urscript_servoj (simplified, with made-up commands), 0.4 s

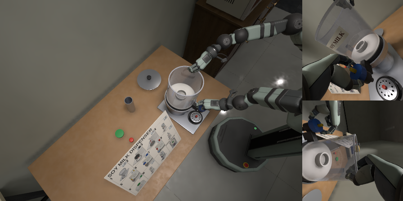R joints 119 8 47 64 -3 -23 -88, 667 64 323, 52 21 -83, 4 96 27, 0, tips 12 31 104, 18 39 104, 3 42 103, -11 47 102. L joints 143 4 23 122 38 22 24, 529 180 208, 19 5 -98, -95 -26 -20, 40, tips 12 -12 104, 20 -65 105, 5 -63 105, -8 -34 49. Torso joints 695. Base. Camera 621 590 1030, 21 -35 -91, -89 -46 -3
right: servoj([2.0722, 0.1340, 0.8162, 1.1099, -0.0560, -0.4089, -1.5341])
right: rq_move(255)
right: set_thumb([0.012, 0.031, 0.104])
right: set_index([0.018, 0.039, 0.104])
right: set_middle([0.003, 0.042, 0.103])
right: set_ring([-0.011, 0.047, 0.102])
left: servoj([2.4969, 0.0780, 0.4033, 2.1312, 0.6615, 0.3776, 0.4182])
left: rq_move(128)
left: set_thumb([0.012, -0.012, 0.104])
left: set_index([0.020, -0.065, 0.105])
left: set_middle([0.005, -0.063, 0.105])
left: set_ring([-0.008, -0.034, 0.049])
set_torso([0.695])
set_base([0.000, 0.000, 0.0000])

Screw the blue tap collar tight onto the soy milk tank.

right: servoj([2.0726, 0.1373, 0.8181, 1.1168, -0.0558, -0.3975, -1.5303])
right: set_thumb([0.021, 0.068, 0.081])
right: set_index([0.016, 0.023, 0.095])
right: set_middle([0.005, 0.030, 0.095])
right: set_ring([-0.009, 0.036, 0.096])
left: servoj([2.5236, 0.3437, 0.2775, 2.1561, 0.2378, 0.4356, -0.2932])
left: rq_move(174)
left: set_thumb([0.015, -0.030, 0.102])
left: set_index([0.018, -0.055, 0.104])
left: set_middle([0.005, -0.054, 0.103])
left: set_ring([-0.008, -0.035, 0.047])
set_base([0.000, 0.000, -0.0002])
